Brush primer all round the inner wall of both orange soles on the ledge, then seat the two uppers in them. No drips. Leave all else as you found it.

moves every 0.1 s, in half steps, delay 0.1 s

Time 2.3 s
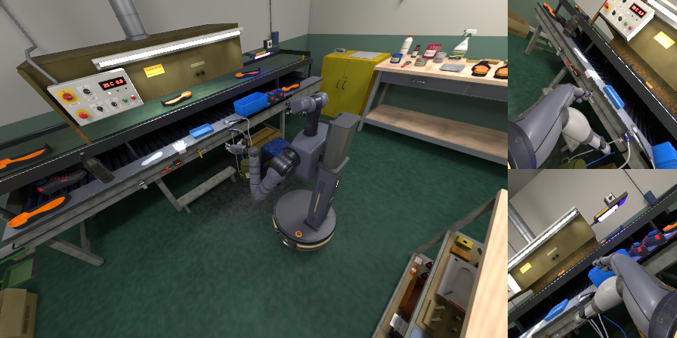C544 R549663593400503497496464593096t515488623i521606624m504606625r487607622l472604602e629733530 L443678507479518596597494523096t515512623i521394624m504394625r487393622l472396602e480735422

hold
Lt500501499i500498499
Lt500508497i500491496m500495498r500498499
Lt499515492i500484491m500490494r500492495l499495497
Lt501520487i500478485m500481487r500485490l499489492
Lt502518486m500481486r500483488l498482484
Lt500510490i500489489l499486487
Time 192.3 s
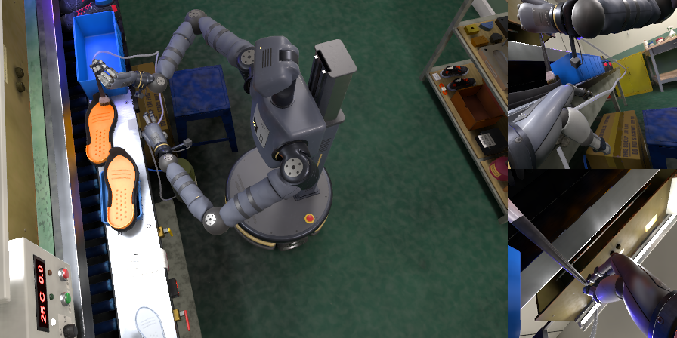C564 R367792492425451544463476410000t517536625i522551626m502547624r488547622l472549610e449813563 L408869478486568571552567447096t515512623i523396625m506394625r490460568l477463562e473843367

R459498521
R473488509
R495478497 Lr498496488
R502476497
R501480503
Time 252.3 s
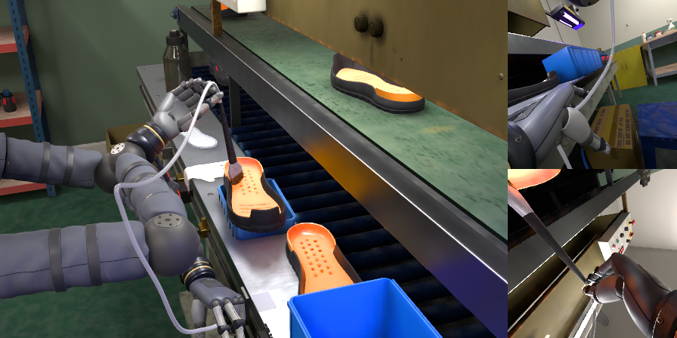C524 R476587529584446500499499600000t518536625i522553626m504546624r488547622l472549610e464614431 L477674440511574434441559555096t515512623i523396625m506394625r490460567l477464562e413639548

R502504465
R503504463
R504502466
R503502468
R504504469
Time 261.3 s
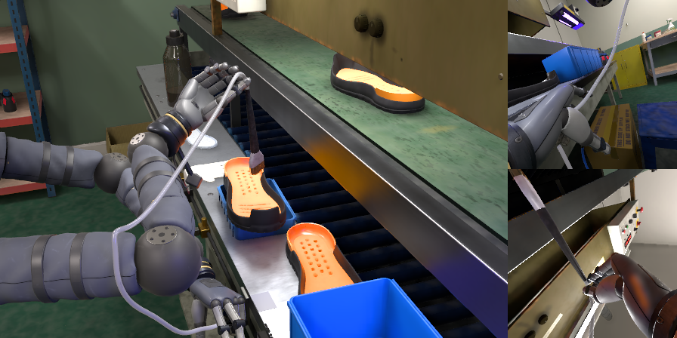C524 R491575512584446499500498600000t518535625i522554627m505544623r488547622l472549610e466607411 L477674440511574434441559556096t515512623i523396625m506394625r490460567l477463562e413638548

hold
hold
hold
hold
hold
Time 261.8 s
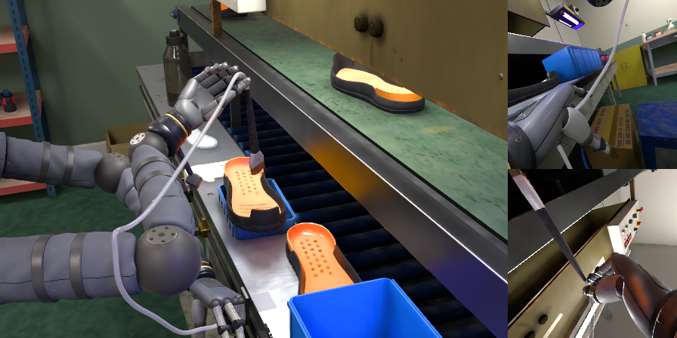C524 R491575512584446499500498600000t518535625i522554627m505544623r488547622l472549610e466607411 L477674440511574434441559556096t515512623i523396625m506394625r490460567l477463562e413638548

hold
hold
Lr498495493
Ll502494493
hold
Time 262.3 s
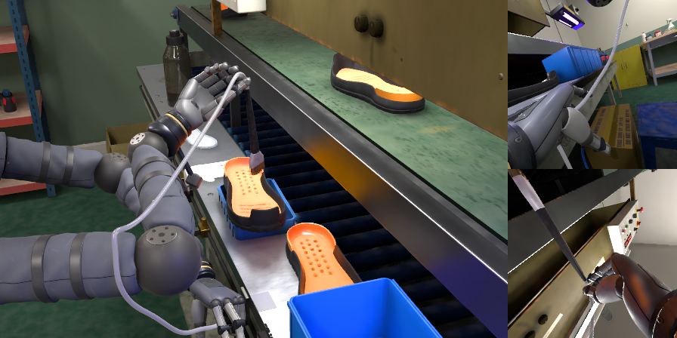C524 R491575512584446499500498600000t518535625i522554627m505544623r488547622l472549610e466607411 L477674440511574434441559556096t515512623i523396625m506394625r490460567l477463562e413638548

hold
R505500503500508500500
R507502505502520501500
R505504506502528501500
R505504506504534501500
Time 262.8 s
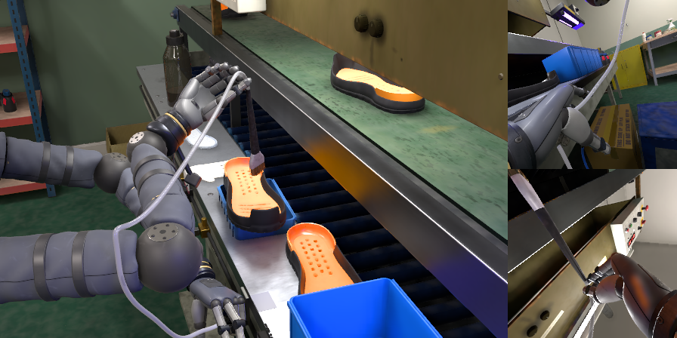C524 R491575512584446492507497600000t518535625i522553627m505544624r488547622l472549610e466607414 L477674440511574434441558555096t515512623i523396625m506394625r490460567l477464562e413638548

R505504506504536501500
R507506505504536501500
R506506502507538500500
R506506502507538500500
R505506503504536501500e479492566
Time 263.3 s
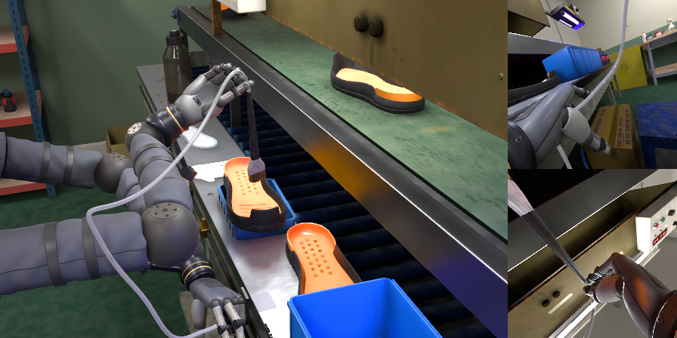C524 R492576511575447459543491590000t518536625i522553626m504546624r488547622l472549610e463609435 L477674440511574434441558555096t515512623i523396625m506394625r490460567l477464562e413638548

R506506502504536501500
R506504502504530501500
R506504502504522501500
R506502499503512499500
R504502498502504501500
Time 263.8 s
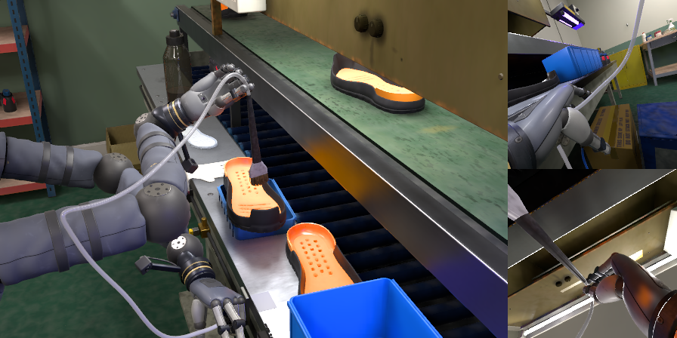C524 R492577511560449438565487575000t518536625i522553626m504546624r488547622l472549610e458608447 L477674440511574434441558556096t515512623i523396625m506394625r490460567l477464562e413638548

hold
hold
hold
hold
R506502499
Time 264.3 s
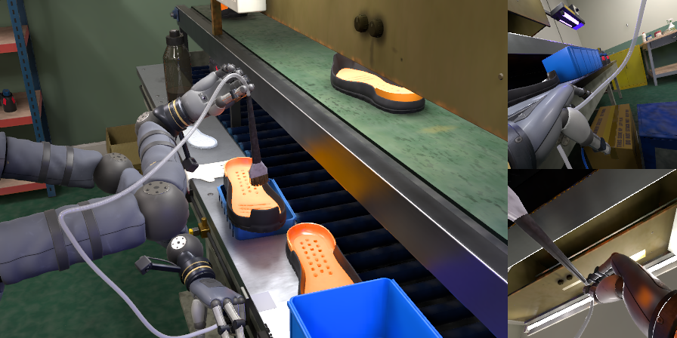C524 R492577511560450438566487574000t518536625i522553626m504546624r488547622l472549610e458608447 L477674440511574434441558555096t515512623i523396625m506394625r490460567l477464562e413638548

hold
R506502499
Ll502493493
hold
hold
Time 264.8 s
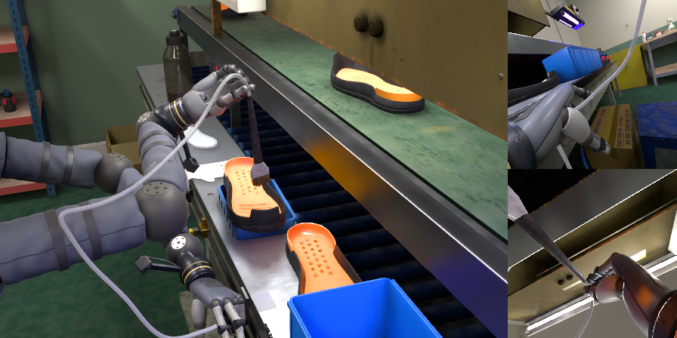C524 R492577511560450438566487574000t518536625i522553626m504546624r488547622l472549610e458608447 L477674440511574434441558555096t515512623i523396625m506394625r490460567l477464562e413638548

hold
hold
hold
hold
hold
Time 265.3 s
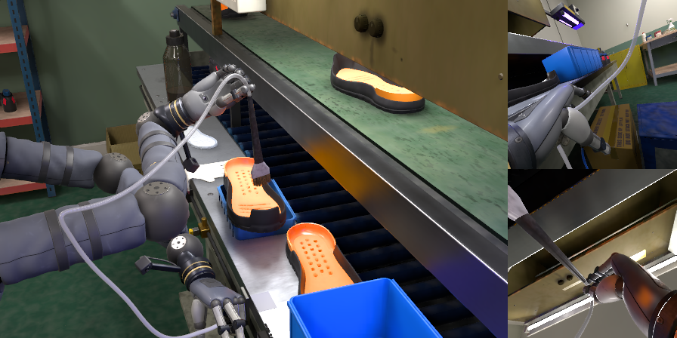C524 R492577511560450438566487574000t518536625i522553626m504546624r488547622l472549610e458608447 L477674440511574434441558556096t515512623i523396625m506394625r490460567l477463562e413638548

hold
R503500499500502500500
hold
hold
hold
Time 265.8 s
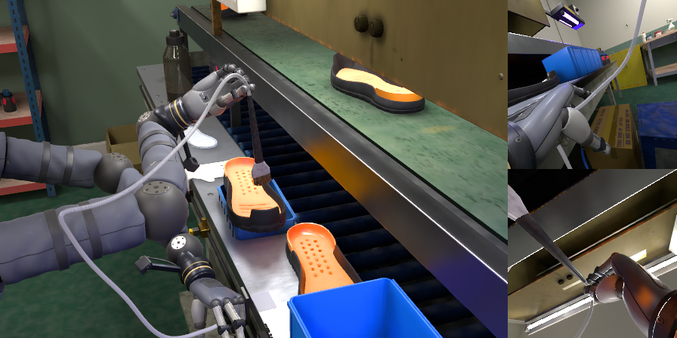C524 R492577511559450437566487574000t518536625i522553626m504546624r488547622l472549610e458608447 L477674440511574434441558556096t515512623i523396625m506394625r490460567l477463562e413638548

Lr498495492
hold
hold
hold
hold
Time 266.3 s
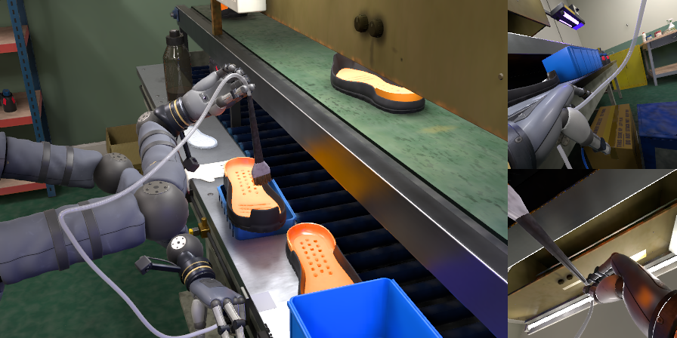C524 R492577511559450437566487574000t518536625i522553626m504546624r488547622l472549610e458608447 L477674440511574434441558555096t515512623i523396625m506394625r490460567l477464562e413638548

hold
hold
hold
Lr498494493
hold
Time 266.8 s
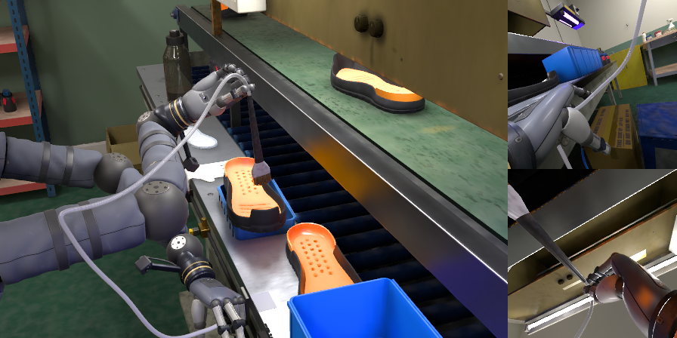C524 R492577511559450437566487574000t518536625i522553626m504546624r488547622l472549610e458608447 L477674440511574434441558555096t515512623i523396625m506394625r490460567l477464562e413638548

hold
hold
hold
hold
hold
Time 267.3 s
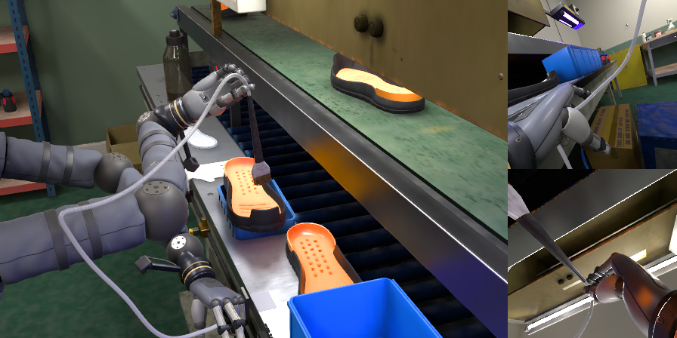C524 R492577511559450437566487574000t518536625i522553626m504546624r488547622l472549610e458608447 L477674440511574434441558556096t515512623i523396625m506394625r490460567l477463562e413638548

hold
hold
hold
hold
hold
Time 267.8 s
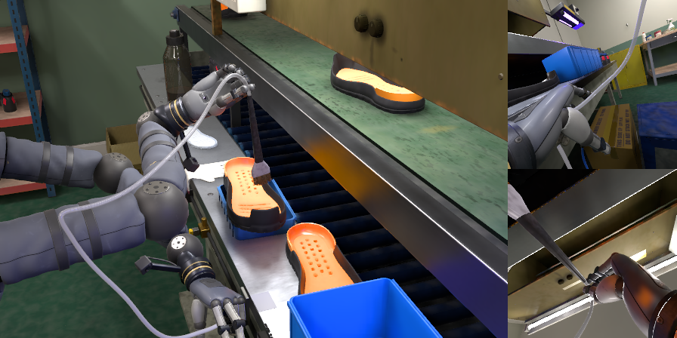C524 R492577511559450437566487574000t518536625i522553626m504546624r488547622l472549610e458608447 L477674440511574434441558556096t515512623i523396625m506394625r490460567l477463562e413638548

hold
hold
hold
hold
hold
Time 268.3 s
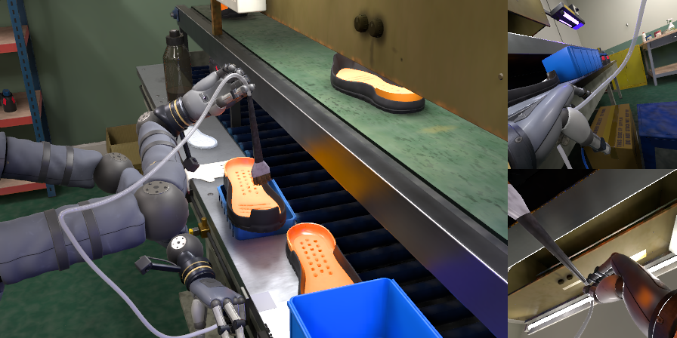C524 R492577511559450437566487574000t518536625i522553626m504546624r488547622l472549610e458608447 L477674440511574434441558556096t515512623i523396625m506394625r490460567l477463562e413638548

hold
hold
Lr499495492
hold
hold
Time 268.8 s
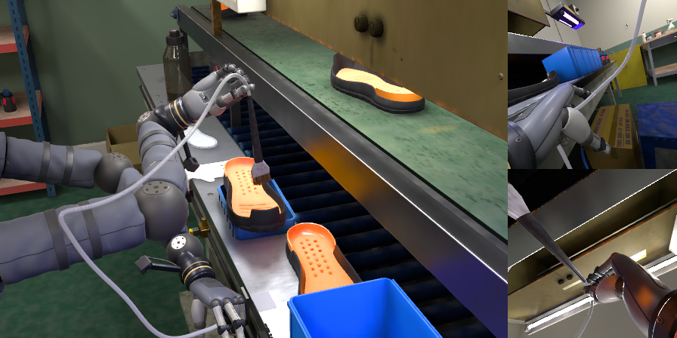C524 R492577511559450437566487574000t518536625i522553626m504546624r488547622l472549610e458608447 L477674440511574434441558556096t515512623i523396625m506394625r490460567l477463562e413638548

hold
hold
R501522506 Lr498494493
R499540512
R513544513
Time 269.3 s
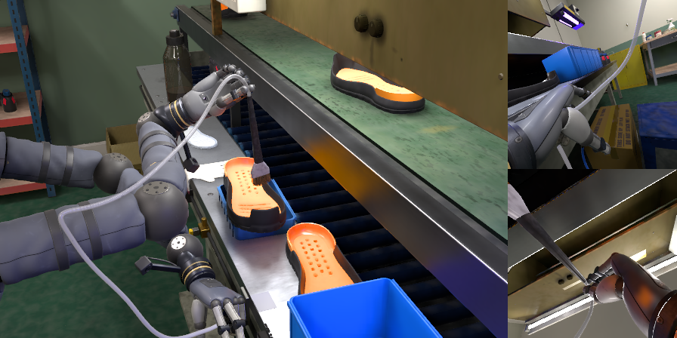C524 R492579512559450437566487574000t518536625i522553626m504546624r488547622l472549610e458609447 L477674440511574434441559555096t515512623i523396625m506394625r490460567l477463562e413639548

R529538510
R540530505 Ll502494493
R539520503
R535516502
R529512500
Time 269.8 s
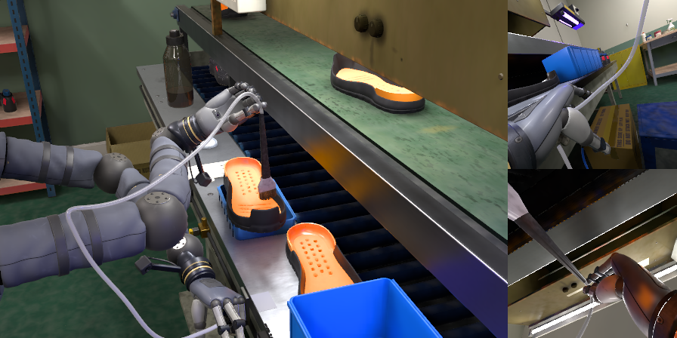C524 R499588514559450437566487573000t518536625i522553626m504546624r488547622l472549610e457614449 L477674440511574434441558556096t515512623i523396625m506394625r490460567l477464562e413638548

R520508492499498502500
R514504480
R510504471e514496473
R510504468e514496469
R509502470e513494470
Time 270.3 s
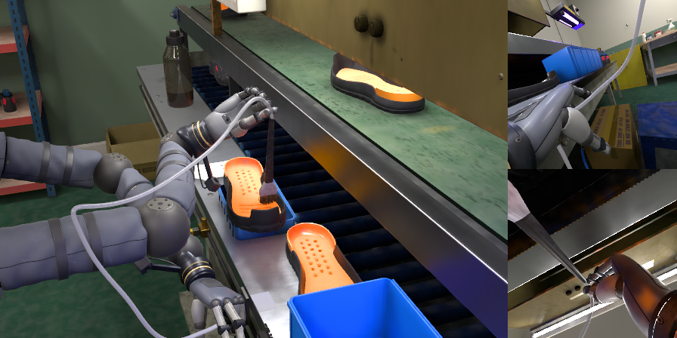C524 R503589511560450438566487574000t518536625i522553626m504546624r488547622l472549610e459614445 L477674440511574434441558556096t515512623i523396625m506394625r490460567l477464562e413639548

R506502473e511496473
R505500472e510498475
R505500472e509502477
R504500476
R502500482 Lr498494493
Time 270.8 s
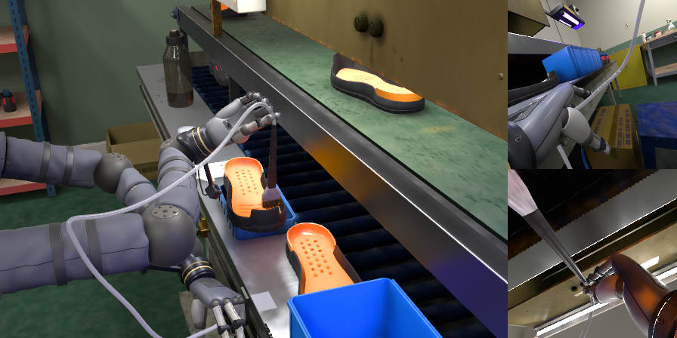C524 R504589502560450438566487574000t518536625i522553626m504546624r488547622l472549610e462614436 L477674440511574434441559555096t515512623i523396625m506394625r490460567l477464562e413639548

R501500481
R499500473
R497498466
R494498467
R494500474 Ll502493493
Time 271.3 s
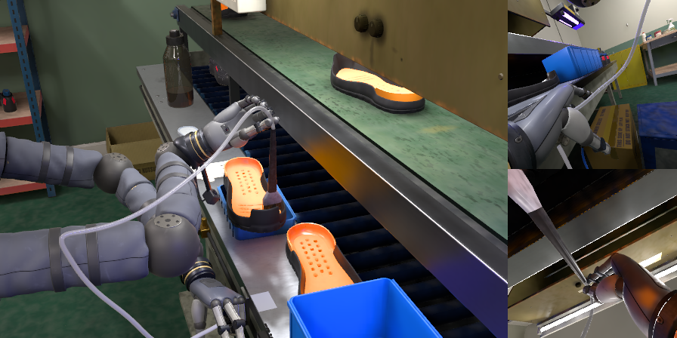C524 R502589495560450438566487574000t518536625i522553626m504546624r488547622l472549610e464614429 L477674440511574434441558555096t515512623i523396625m506394625r490460567l477464562e413638548

R496500478
R493500478
R489500473
R485500473
R481498478
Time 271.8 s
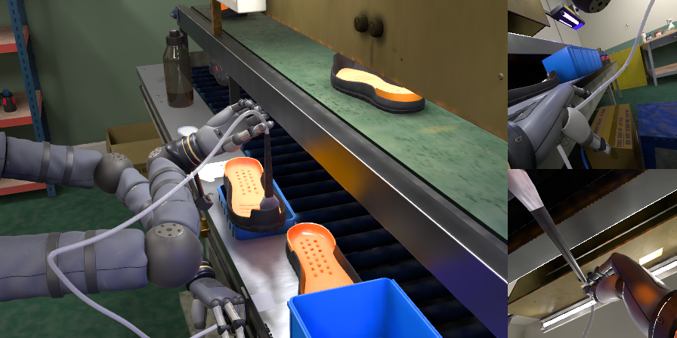C524 R500588489560450438566487574000t518536625i522552626m504546624r488547622l472549610e465614424 L477674440511574434441558556096t515512623i523396625m506394625r490460567l477464562e413638548

R481488492e498516503
R483478503e495524514
R493476503e497514512
R501478498e498504506
R502488497
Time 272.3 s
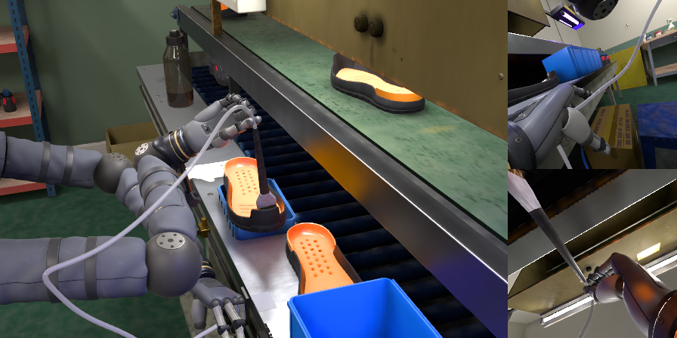C524 R495583487560450438566487574000t518536625i522553626m504546624r488547622l472549610e465618424 L477674440511574434441558556096t515512623i523396625m506394625r490460567l477464562e413638548

R501500498
R502514501
R502522501e497522501
R502518501e497522501
hold
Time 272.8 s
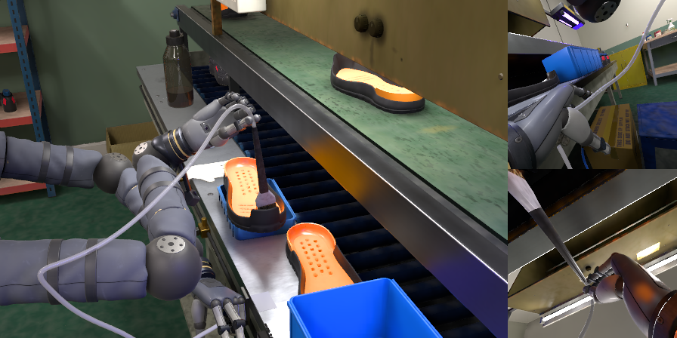C524 R494585487560450438566487574000t518536625i522553626m504546624r488547622l472549610e465620424 L477674440511574434441558556096t515512623i523396625m506394625r490460567l477463562e413638548

hold
hold
R511512495
R513522492
R496518495e496522499
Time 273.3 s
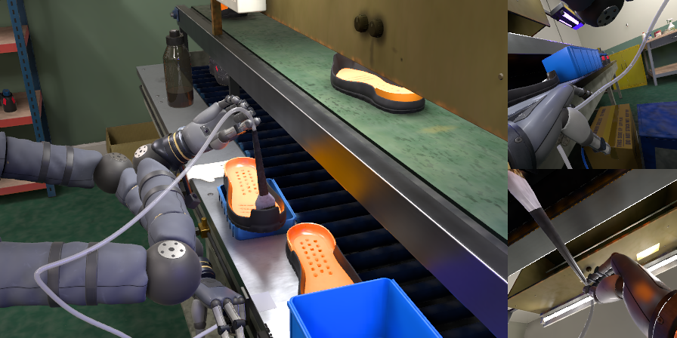C524 R495587487560450438566487574000t518536625i522553626m504546624r488547622l472549610e464622423 L477674440511574434441558556096t515512623i523396625m506394625r490460567l477463562e413638548

R476506503e491532513
R472502510500500500500e489532524
R477504513e488532525
R480502515
R480502515
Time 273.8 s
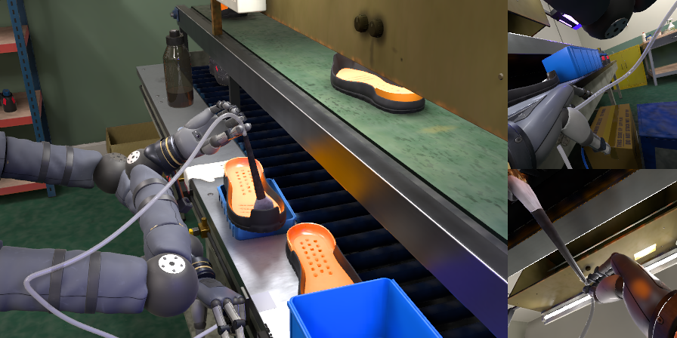C524 R489588489560450438566487574000t518536625i522553626m504546624r488547622l472549610e462630428 L477674440511574434441558556096t515512623i523396625m506394625r490460567l477463562e413638548

R480504515
R480504515
R482504516e488518525
R483506518e484526528
R485506519e485516529
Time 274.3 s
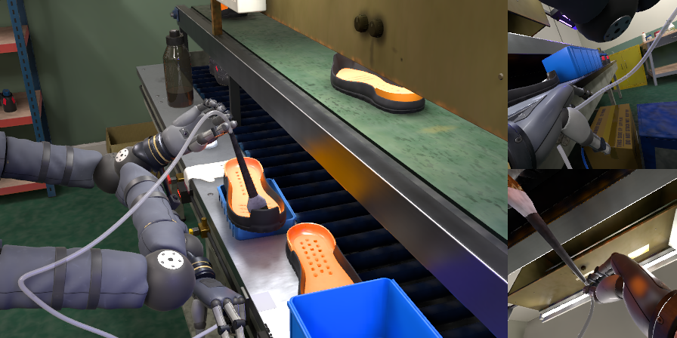C524 R483589493560450438566487574000t518536625i522553626m504546624r488547622l472549610e459633435 L477674440511574434441558556096t515512623i523396625m506394625r490460567l477463562e413638548

R486504520
R490504518
R493502517
R492500519
R491500523e486508527
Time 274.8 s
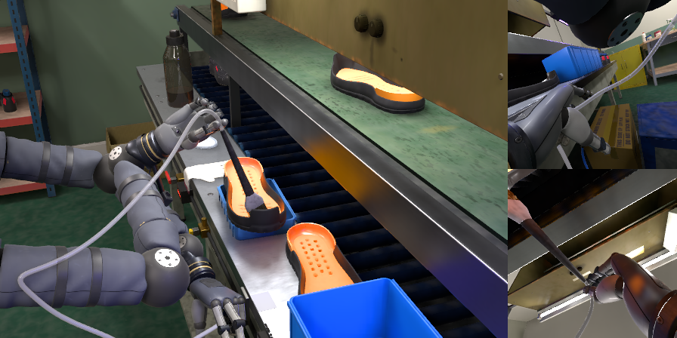C524 R479589499560450438566487574000t518536625i522553626m504546624r488547622l472549610e457634441 L477674440511574434441558556096t515512623i523396625m506394625r490460567l477463562e413638548

R493502522e486510524
R496502519
R498502518
R498500521e498482518
R515500517e506470509
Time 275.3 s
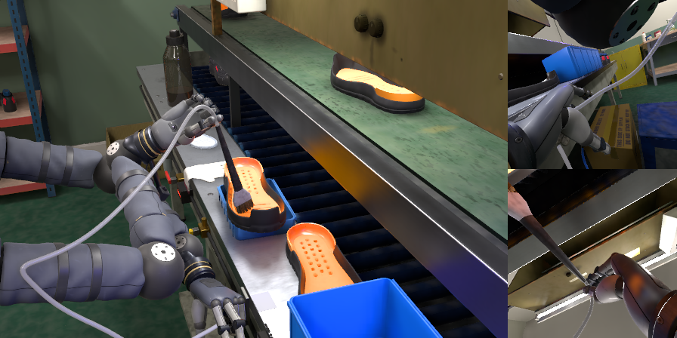C524 R476589505560450438566487574000t518536625i522553626m504546624r488547622l472549610e454633446 L477674440511574434441558556096t515512623i523396625m506394625r490460567l477463562e413638548

R533498515e507474505
R550494515
R556484517499498502500e506476502
R541460514499490502500e513466492
R522440510498480503500e517464482
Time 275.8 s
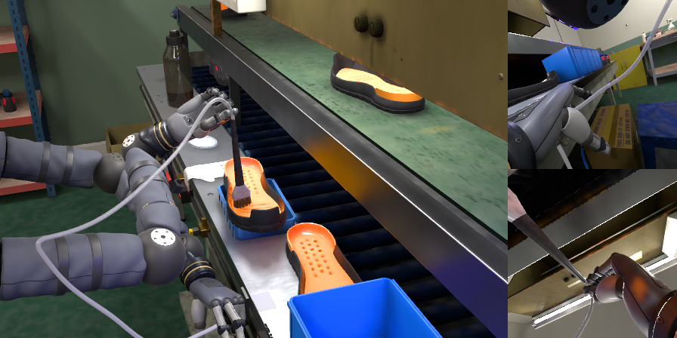C524 R486586509560450438565487575000t518536625i522553626m504546624r488547622l472549610e456626446 L477674440511574434441558556096t515512623i523396625m506394625r490460567l477463562e413638548

R513442506495470504500e521466469
R513454506495466504500e523470460
R513466506495468504500e519480462
R511476505496474502500e513488470
R508488503499486502500
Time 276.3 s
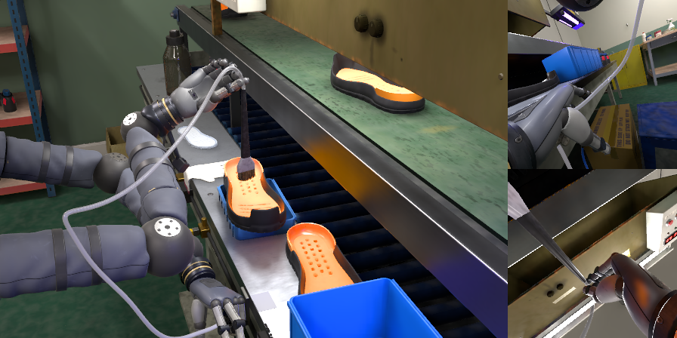C524 R490573513576450459543492590000t518536625i522553626m504546624r488547622l472549610e461619438 L477674440511574434441558556096t515512623i523396625m506394625r490460567l477463562e413638548

hold
hold
hold
hold
hold
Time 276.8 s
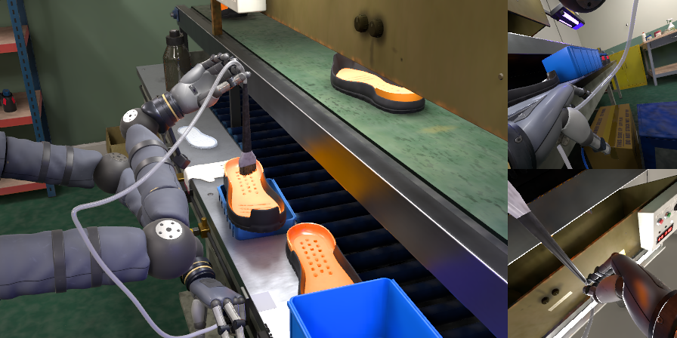C524 R490572513578450462540492591000t518536625i522553626m504546624r488547622l472549610e462619437 L477674440511574434441558556096t515512623i523396625m506394625r490460567l477463562e413638548

hold
hold
hold
Ll502494493
hold
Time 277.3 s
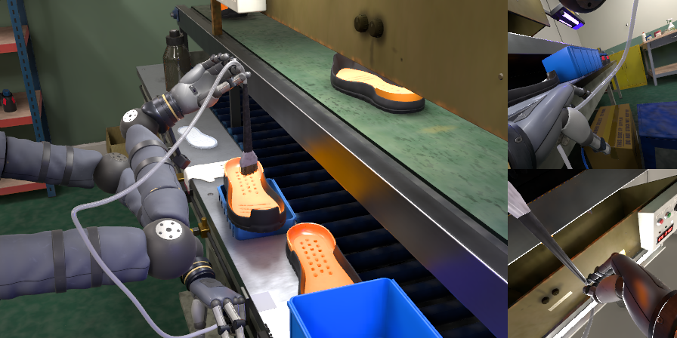C524 R490572513578450462540492591000t518536625i522553626m504546624r488547622l472549610e461619437 L477674440511574434441558556096t515512623i523396625m506394625r490460567l477463562e413638548

hold
hold
hold
hold
hold
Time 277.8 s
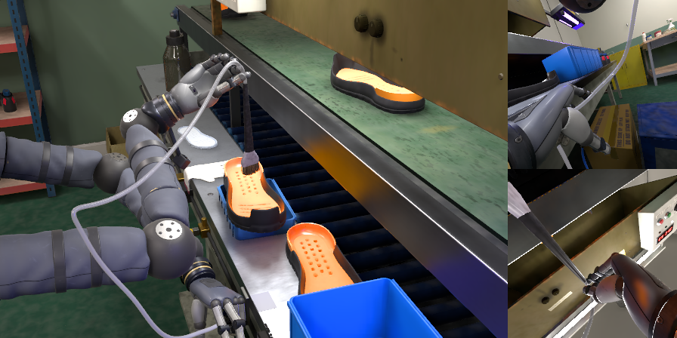C524 R490572513578450462540492591000t518536625i522553626m504546624r488547622l472549610e461619437 L477674440511574434441558556096t515512623i523396625m506394625r490460567l477464562e413638548

hold
hold
hold
hold
hold
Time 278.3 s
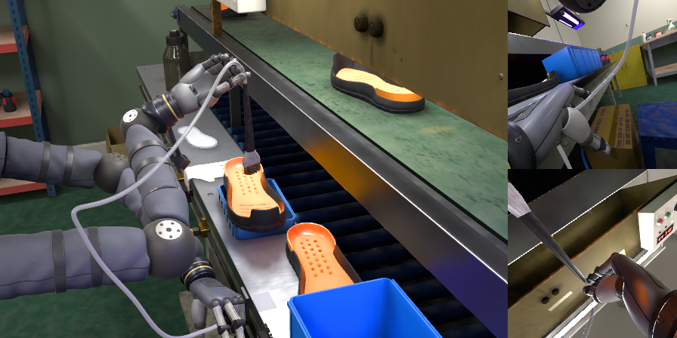C524 R490572513578450462540492591000t518536625i522553626m504546624r488547622l472549610e461619437 L477674440511574434441558555096t515512623i523396625m506394625r490460567l477464562e413638548

hold
Ll502493493
hold
hold
hold
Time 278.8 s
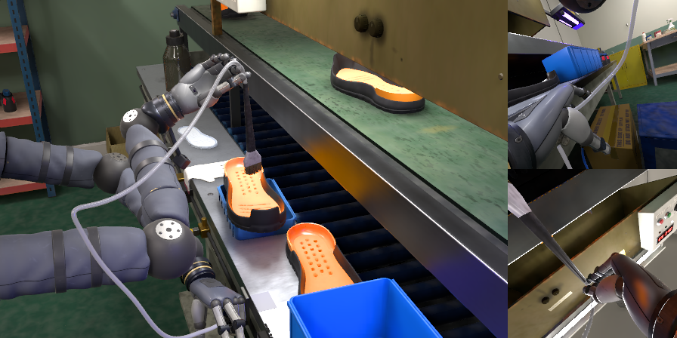C524 R490572513578450462540492591000t518536625i522553626m504546624r488547622l472549610e461619437 L477674440511574434441558556096t515512623i523396625m506394625r490460567l477464562e413638548

Lr497495492
hold
hold
hold
Lr498494492
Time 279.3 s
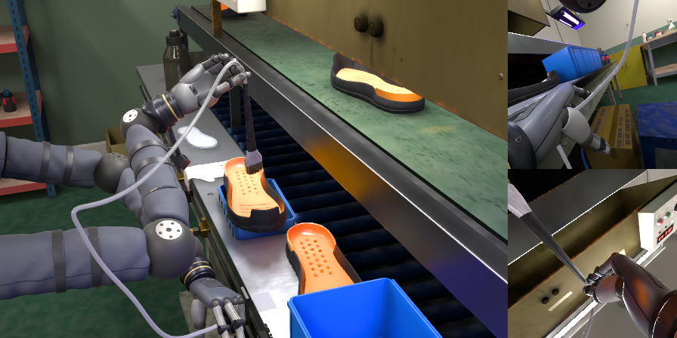C524 R490572513578450462540492591000t518536625i522553626m504546624r488547622l472549610e461619437 L477674440511574433441558555096t515512623i523396625m506394625r490460567l477464562e413638548

hold
hold
hold
hold
Lr499494492
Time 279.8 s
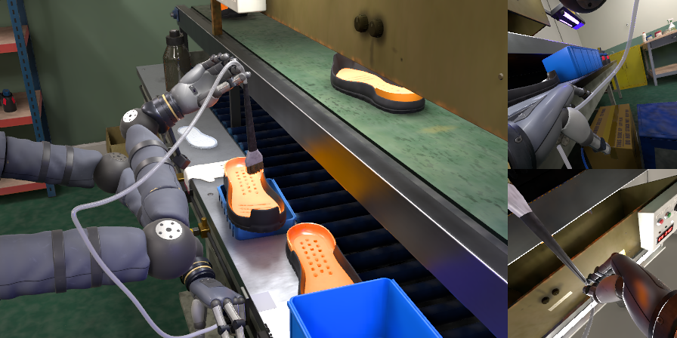C524 R490572513578450462540492591000t518536625i522553626m504546624r488547622l472549610e461619437 L477674440511574434440558555096t515512623i523396625m506394625r490460567l477464562e413638548

hold
hold
hold
hold
Lr498494493
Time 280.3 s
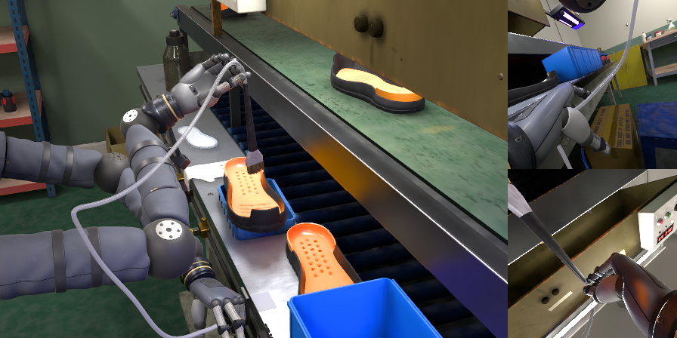C524 R490572513578450462540492591000t518536625i522553626m504546624r488547622l472549610e461619437 L477674440511574434441558556096t515512623i523396625m506394625r490460567l477464562e413638548

hold
hold
hold
hold
hold
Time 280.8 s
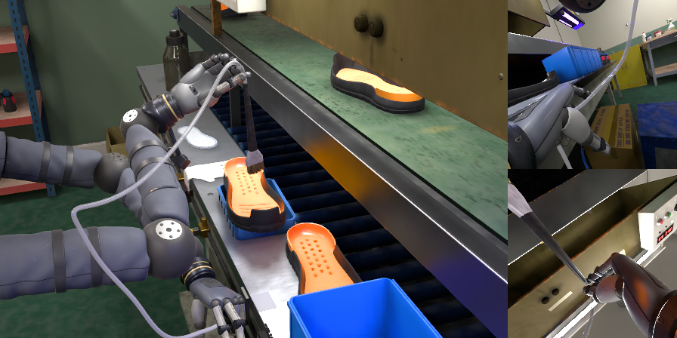C524 R490572513578450462540492591000t518536625i522553626m504546624r488547622l472549610e461619437 L477674440511574434441558556096t515512623i523396625m506394625r490460567l477464562e413638548

hold
hold
hold
hold
hold
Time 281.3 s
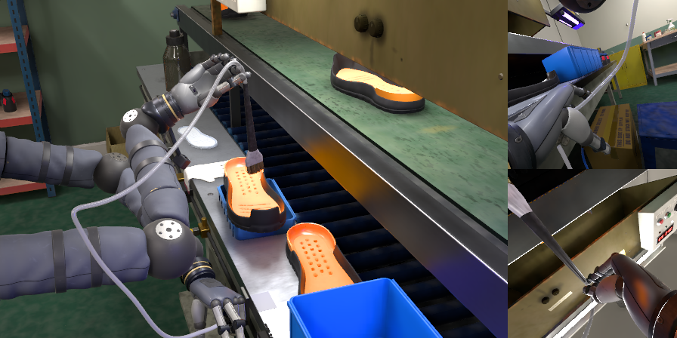C524 R490572513578450462540492591000t518536625i522553626m504546624r488547622l472549610e461619437 L477674440511574434441558556096t515512623i523396625m506394625r490460567l477464562e413638548

hold
hold
hold
hold
hold
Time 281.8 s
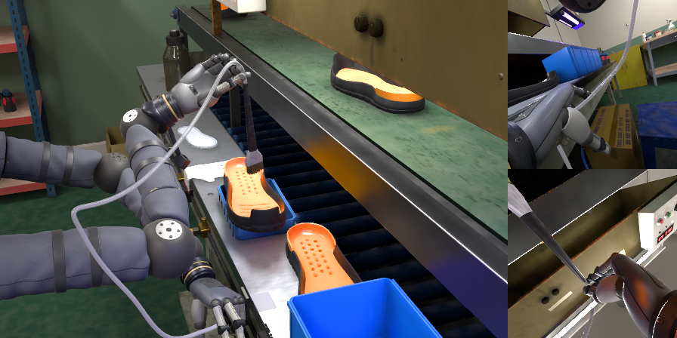C524 R490572513578450462540492591000t518536625i522553626m504546624r488547622l472549610e461619437 L477674440511574434441558556096t515512623i523396625m506394625r490460567l477464562e413638548

hold
hold
hold
Ll502493493
hold
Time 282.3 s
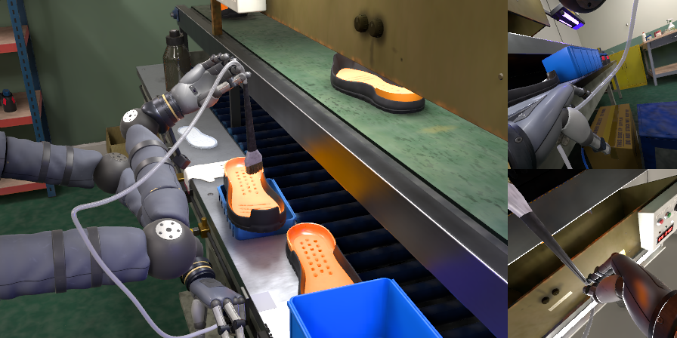C524 R490572513578450462540492591000t518536625i522553626m504546624r488547622l472549610e461619437 L477674440511574434441558556096t515512623i523396625m506394625r490460567l477464562e413638548

hold
hold
hold
hold
hold
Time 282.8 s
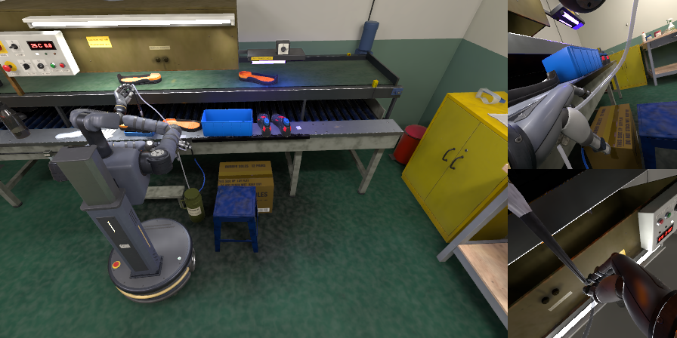C543 R311666611558450564423492563000t518536625i522553626m504546624r488547622l472549610e377713563 L378768579567574493431558458096t515512623i523396625m506394625r490460567l477463562e257732546

Lr497494493
hold
hold
Lr498494493
hold
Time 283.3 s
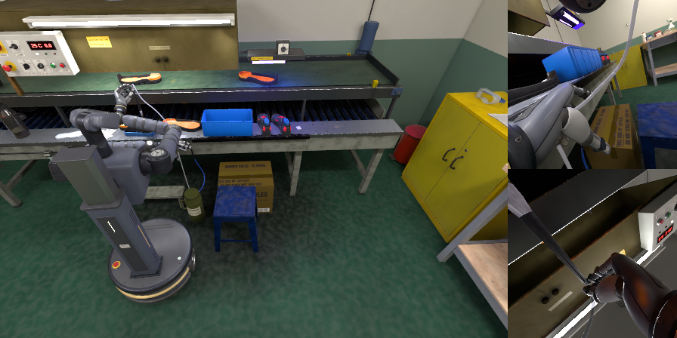C543 R311666611558450564423492563000t518536625i522553626m504546624r488547622l472549610e377713563 L378768579567574492431558458096t515512623i523396625m506394625r490460567l477463562e257732546

hold
hold
hold
hold
hold
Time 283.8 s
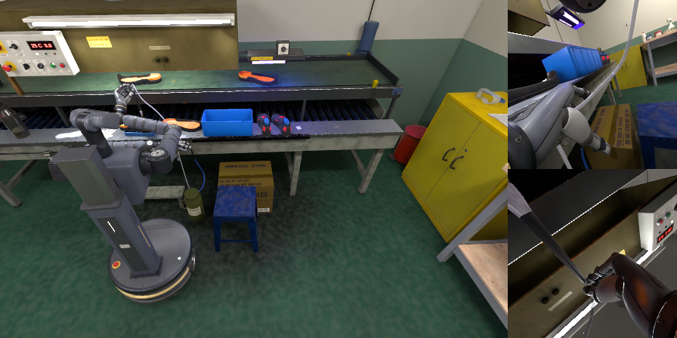C543 R311666611558450564423492563000t518536625i522553626m504546624r488547622l472549610e377713563 L378768579567574492431558458096t515512623i523396625m506394625r490460567l477463562e257732546

Lr499494493
hold
L503506505492502499500
hold
hold
